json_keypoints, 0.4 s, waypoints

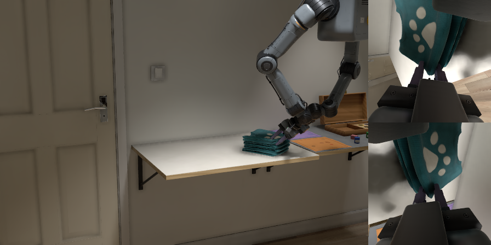R 304 -77 91, 71 0 -71, 71 1 71, 25. L 303 63 91, 71 0 -71, -71 0 -71, 30. Base. Camera -781 2321 726, 58 -78 -21, -80 -60 -1
{"right": {"points": [218.9, -76.9, 175.9, 287.5, -76.8, 74.9, 319.5, -76.6, 106.7]}, "left": {"points": [218.6, 63.0, 176.0, 285.7, 63.0, 73.4, 321.0, 63.1, 108.6]}, "base": [0.0, 0.0, 0.000]}

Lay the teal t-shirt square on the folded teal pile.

{"right": {"points": [198.7, -76.3, 178.7, 266.0, -76.1, 76.2, 301.0, -75.9, 111.2]}, "left": {"points": [198.8, 62.3, 177.9, 265.9, 62.4, 75.3, 301.2, 62.5, 110.5]}, "base": [0.3, 0.1, 0.000]}
